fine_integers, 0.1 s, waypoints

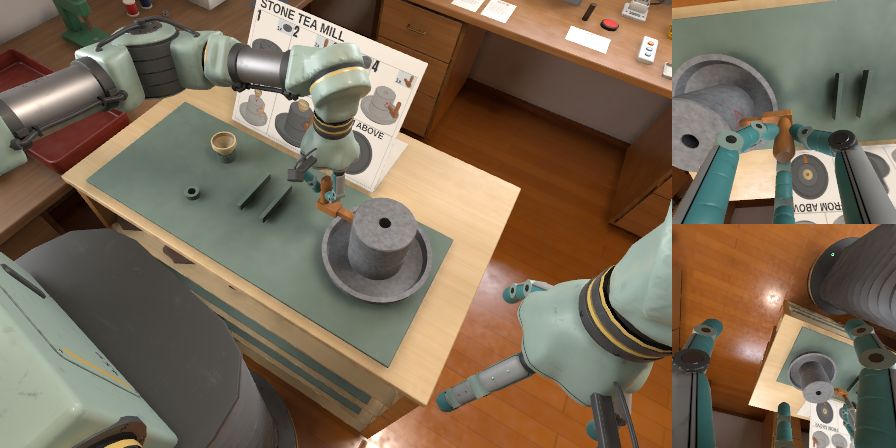R 360 -355 1127, 0 0 -100, 0 100 0, 142, tips 0 -82 147, 71 41 147, -71 41 147. L 518 19 946, -1 1 -100, -54 84 1, 14, tips 0 15 145, 13 -7 146, -13 -8 146. Base. Camera 155 -251 1525, 45 30 -84, 63 -77 7
35987,-35493,112659,-17,-31401,-14,14210,0,-8183,14668,7071,4081,14673,-7070,4081,14674,51833,1865,94616,8886,-30010,-136,1413,0,1529,14529,1300,-747,14552,-1279,-764,14551,0,0,0

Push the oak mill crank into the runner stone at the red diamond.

36000,-35462,112660,-14,-31409,-5,14210,0,-8180,14669,7068,4079,14675,-7068,4079,14675,51996,941,94537,8896,-30097,-46,2649,0,-1390,12619,-2109,1354,11549,2114,1352,11549,91,-80,0
